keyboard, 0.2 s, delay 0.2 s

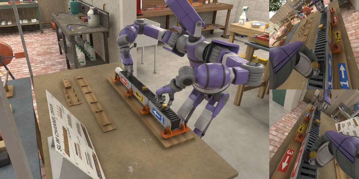R -38 595 1339, 0 100 0, 24 0 -97, 19, tips 15 29 124, 24 62 125, 6 64 125, -10 42 56. L 149 595 940, 0 100 0, 82 0 -57, 19, tips 16 -29 124, 24 -63 125, 6 -64 125, -10 -42 57. Base. Camera 728, 0 47 88, 100 0 0

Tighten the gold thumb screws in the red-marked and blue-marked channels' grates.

R> w1 e18 x15 L> f1 e18 x15
